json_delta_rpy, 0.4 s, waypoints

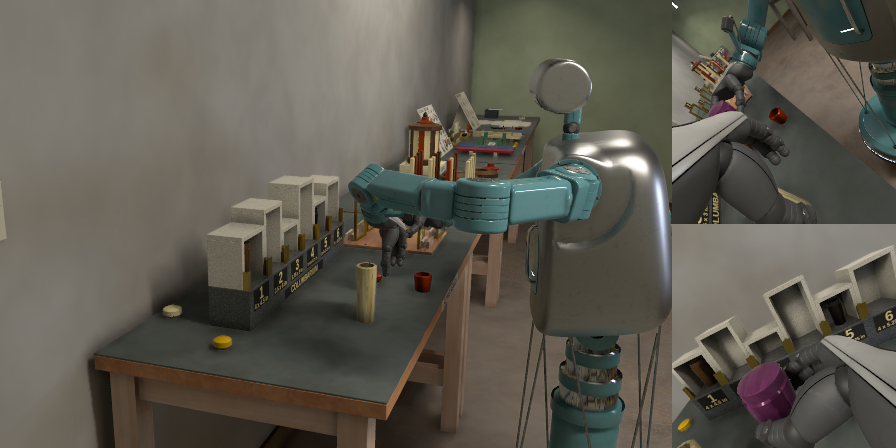R 493 57 157, 39 84 -37, 91 -42 0, 44, tips 15 16 125, 21 76 126, 5 75 125. L 444 262 142, -1 1 -100, 9 100 1, 61, tips 15 -8 125, 21 -85 125, 4 -85 126. Base. Camera 89 1712 612, 31 -92 -25, -95 -32 1

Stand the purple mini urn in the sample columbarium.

{"right": {"position": {"x": 71.9, "y": -116.9, "z": 5.1}, "rotation": {"roll": -0.5, "pitch": -0.2, "yaw": -25.4}, "grip": 0.30, "thumb": {"thumb_x": 1.4, "thumb_y": 18.0, "thumb_z": -3.0}, "index": {"index_x": -0.2, "index_y": -10.2, "index_z": -1.8}, "middle": {"middle_x": 0.2, "middle_y": -6.8, "middle_z": -1.7}}, "left": {"thumb": {"thumb_x": -0.2, "thumb_y": -0.1, "thumb_z": 0.0}, "index": {"index_x": 0.0, "index_y": 0.2, "index_z": 0.0}, "middle": {"middle_x": -0.2, "middle_y": 0.0, "middle_z": 0.0}}, "base": {"forward": 0.0, "left": -0.1, "turn_left": 0.0}}
